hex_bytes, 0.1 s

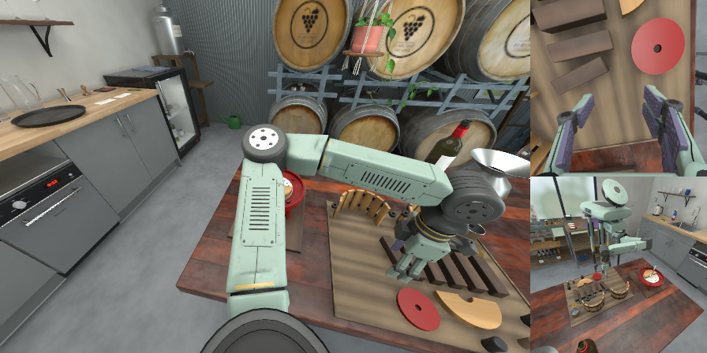R 345 466 213, 1 100 2, -42 2 -91, 68. Base. Head 0 40. Camera 555, 0 64 77, 100 0 0

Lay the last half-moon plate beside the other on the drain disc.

8008008008008008006E77EC75475F800800
